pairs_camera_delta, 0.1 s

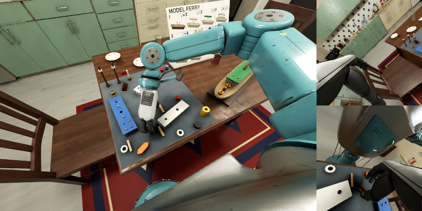R -26 62 415, 1 59 81, -26 78 -57, 34, tips 15 22 125, 24 72 125, 6 71 125. L -463 10 39, 0 58 81, 43 73 -53, 96, tips 15 12 123, 21 -106 124, 4 -106 125. Base. Head -26 54. Camera 438, 0 -58 -81

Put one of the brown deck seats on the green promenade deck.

R: position x=-9 y=+10 z=+5 rotation rx=+0.5 ry=-1.7 rz=-1.5 grip=+1 thumb thumb_x=+0 thumb_y=+0 thumb_z=+0 index index_x=+1 index_y=+0 index_z=+1 middle middle_x=+0 middle_y=+0 middle_z=+0 | L: position x=+0 y=+0 z=+0 | base forward=+0 left=+0 turn_left=+0.0 | head pan=+0.1 tilt=+0.0
